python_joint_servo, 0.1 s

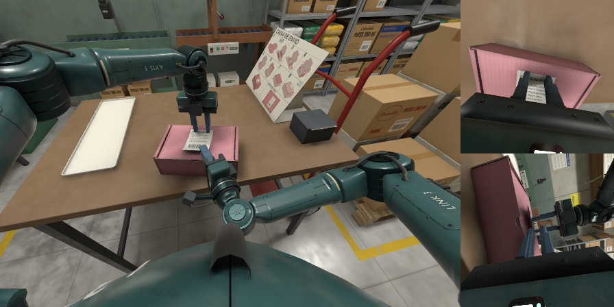R joints 66 18 -107 115 145 78 -169, 453 72 101, 90 44 1, 0 0 100, 13. L joints 100 15 -107 63 -75 81 -138, 574 94 93, 0 0 -100, -6 -100 0, 30. Torso joints 320. Base. Head 0 46. Camera 109 0 450, 70 0 -72, 0 -100 0
right.servo_j([1.148, 0.315, -1.875, 2.016, 2.537, 1.369, -2.945])
right.gripper.move(0.013)
left.servo_j([1.739, 0.262, -1.875, 1.095, -1.305, 1.420, -2.412])
left.gripper.move(0.030)
torso.move(0.320)
base.move(0.000, 0.000, 0.000)
head.move(0.000, 0.799)

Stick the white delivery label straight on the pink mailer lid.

right.servo_j([1.108, 0.278, -1.892, 2.049, 2.508, 1.444, -2.981])
left.servo_j([1.729, 0.260, -1.879, 1.086, -1.308, 1.416, -2.419])
